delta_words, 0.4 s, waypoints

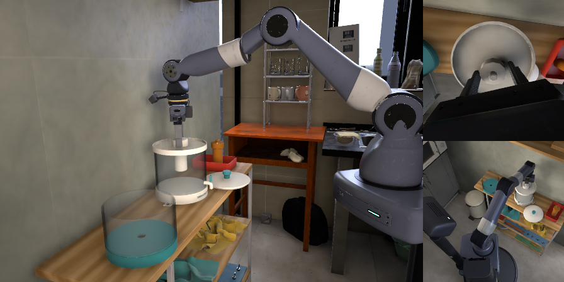R -109 239 1024, 0 100 0, -3 0 100, 63. Camera 424, 0 23 97, 100 2 0

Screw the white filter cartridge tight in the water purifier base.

R right 0 ccw 21
